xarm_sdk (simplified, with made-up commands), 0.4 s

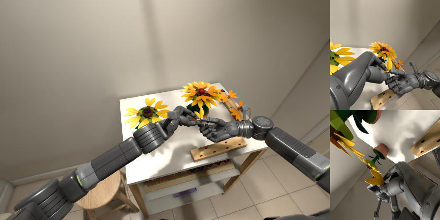R 404 -249 999, 24 84 49, 19 45 -87, 3, tips 15 33 124, 16 58 125, 7 44 72, -10 41 64, -21 40 58. L 407 -232 1009, -9 -87 -47, -99 15 -8, 0, tips 15 -38 125, 16 -56 126, 7 -43 71, -10 -41 63, -21 -40 57. Base. Head -14 46. Camera 71 -23 1456, 67 -17 -72, -25 -97 0
right.set_servo_cartesian([403.6, -249.4, 998.6, -60.6, -3.1, -17.5])
right.set_gripper_position(28)
right.move_thumb(14.9, 32.7, 124.1)
right.move_index(15.8, 58.2, 125.4)
right.move_middle(6.7, 43.7, 72.0)
right.move_ring(-9.7, 40.8, 63.9)
right.move_little(-21.2, 39.8, 57.8)
left.set_servo_cartesian([406.5, -231.6, 1009.3, -170.9, -61.2, -106.6])
left.set_gripper_position(0)
left.move_thumb(14.9, -38.0, 124.7)
left.move_index(15.9, -56.4, 125.9)
left.move_middle(6.5, -43.4, 71.2)
left.move_ring(-10.0, -41.0, 62.7)
left.move_little(-21.1, -40.0, 56.7)
base.move(0.0, 0.0, 0.0)
head.move(-14.3, 45.8)

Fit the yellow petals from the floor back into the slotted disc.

right.set_gripper_position(10)
right.move_thumb(15.1, 33.9, 124.4)
right.move_index(15.7, 56.7, 124.9)
right.move_middle(6.7, 43.6, 71.8)
right.move_ring(-9.8, 40.9, 63.8)
right.move_little(-21.0, 39.8, 57.7)
left.set_servo_cartesian([406.5, -231.4, 1009.2, -170.9, -61.2, -106.5])
left.set_gripper_position(60)
left.move_thumb(15.6, -29.7, 124.7)
left.move_index(15.0, -64.8, 125.8)
left.move_middle(6.5, -43.5, 72.3)
left.move_ring(-10.0, -41.0, 64.7)
left.move_little(-21.1, -40.0, 57.7)
base.move(0.1, 0.1, 0.0)
